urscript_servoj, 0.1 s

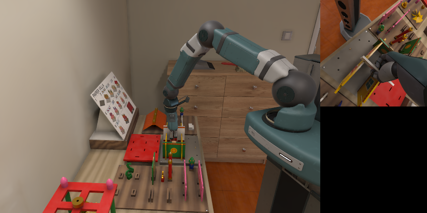R joints 69 62 88 31 -138, 224 -520 109, -22 -56 -80, 29 75 -60, 0, tips 18 58 116, 23 65 93, 5 68 98. Torso joints 785. Base. Camera 642 480 745, -30 -86 -42, -94 33 -1
servoj([1.2028, 1.0754, 1.5280, 0.5417, -2.4025])
rq_move(255)
set_thumb([0.018, 0.058, 0.116])
set_index([0.023, 0.065, 0.093])
set_middle([0.005, 0.068, 0.098])
set_torso([0.785])
set_base([0.000, 0.000, 0.0000])

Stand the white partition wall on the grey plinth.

servoj([1.2029, 1.0824, 1.5241, 0.5381, -2.4028])
set_thumb([0.020, 0.068, 0.110])
set_index([0.022, 0.064, 0.094])
set_middle([0.005, 0.066, 0.099])
set_base([0.000, 0.000, -0.0004])
